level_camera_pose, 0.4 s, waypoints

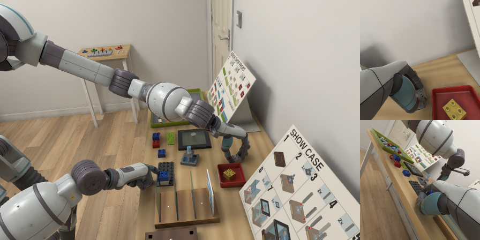R -178 691 658, 27 96 9, 74 -26 61, 0, tips 45 95 117, 40 136 149, 7 50 80. L 170 663 787, 10 99 -7, -92 7 -39, 29, tips 21 -32 153, 30 -81 155, 5 -82 155. Camera 690, -4 52 85, 100 8 0
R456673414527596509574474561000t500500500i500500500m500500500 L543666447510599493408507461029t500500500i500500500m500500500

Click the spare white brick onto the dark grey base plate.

R455677414522598504576481563000i500485505 L543665447510599493408506461010t504461486i500525491m501512495
